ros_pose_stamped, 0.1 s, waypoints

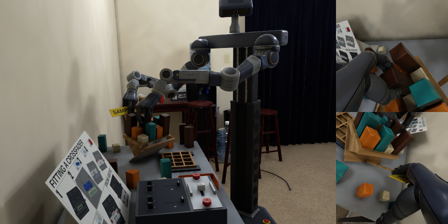R 531 -377 1034, 17 -4 -99, 72 68 10, 96, tips 15 -12 123, 24 106 124, 5 107 125, -10 40 66, -21 39 60. L 645 -153 1052, -2 -16 -99, -100 8 0, 32, tips 15 -24 124, 24 -71 125, 7 -71 125, -10 -42 56, -22 -42 51. Base. Camera 1568 816 1378, -73 -65 -21, -66 75 -4
right_pose: {position: {x: 0.5310, y: -0.3769, z: 1.0337}, orientation: {x: 0.398, y: 0.914, z: 0.017, w: 0.083}}
right_gripper: {position: 0.0960}
right_thumb: {thumb_x: 0.0148, thumb_y: -0.0123, thumb_z: 0.1228}
right_index: {index_x: 0.0237, index_y: 0.1057, index_z: 0.1239}
right_middle: {middle_x: 0.0051, middle_y: 0.1066, middle_z: 0.1252}
right_ring: {ring_x: -0.0099, ring_y: 0.0403, ring_z: 0.0661}
right_little: {little_x: -0.0213, little_y: 0.0389, little_z: 0.0599}
left_pose: {position: {x: 0.6452, y: -0.1531, z: 1.0517}, orientation: {x: 0.676, y: -0.732, z: 0.052, w: 0.059}}
left_gripper: {position: 0.0318}
left_thumb: {thumb_x: 0.0154, thumb_y: -0.0242, thumb_z: 0.1240}
left_index: {index_x: 0.0241, index_y: -0.0709, index_z: 0.1252}
left_middle: {middle_x: 0.0068, middle_y: -0.0712, middle_z: 0.1251}
left_ring: {ring_x: -0.0101, ring_y: -0.0422, ring_z: 0.0562}
left_little: {little_x: -0.0218, little_y: -0.0416, little_z: 0.0512}
base: {forward: 0.0000, left: 0.0000, turn_left: 0.000}

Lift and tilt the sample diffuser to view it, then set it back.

right_pose: {position: {x: 0.5294, y: -0.3782, z: 1.0317}, orientation: {x: 0.406, y: 0.910, z: 0.008, w: 0.085}}
right_gripper: {position: 0.0883}
right_thumb: {thumb_x: 0.0149, thumb_y: -0.0124, thumb_z: 0.1228}
right_index: {index_x: 0.0237, index_y: 0.1067, index_z: 0.1244}
right_middle: {middle_x: -0.0009, middle_y: 0.0926, middle_z: 0.1262}
right_ring: {ring_x: -0.0108, ring_y: 0.0415, ring_z: 0.0675}
right_little: {little_x: -0.0211, little_y: 0.0389, little_z: 0.0599}
left_pose: {position: {x: 0.6467, y: -0.1530, z: 1.0516}, orientation: {x: 0.679, y: -0.730, z: 0.055, w: 0.056}}
left_gripper: {position: 0.0180}
left_thumb: {thumb_x: 0.0194, thumb_y: -0.0582, thumb_z: 0.1110}
left_index: {index_x: 0.0217, index_y: -0.0522, index_z: 0.1200}
left_middle: {middle_x: 0.0059, middle_y: -0.0544, middle_z: 0.1191}
left_ring: {ring_x: -0.0102, ring_y: -0.0423, ring_z: 0.0560}
left_little: {little_x: -0.0212, little_y: -0.0407, little_z: 0.0519}
base: {forward: -0.0002, left: 0.0001, turn_left: 0.000}
